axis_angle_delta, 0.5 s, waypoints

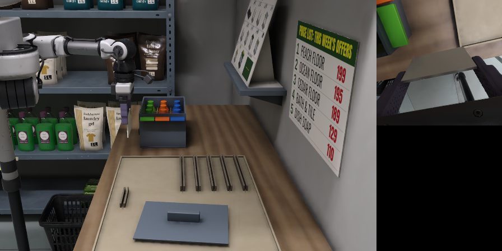R 497 245 144, 0 -1 -100, 0 -100 1, 90. Base. Camera 668 -1062 587, 3 94 -34, 100 -3 1

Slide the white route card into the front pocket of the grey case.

position: 1.2 12.4 -0.2; rotation: 0.96 -0.20 0.20 0.4; gripper: 8.5
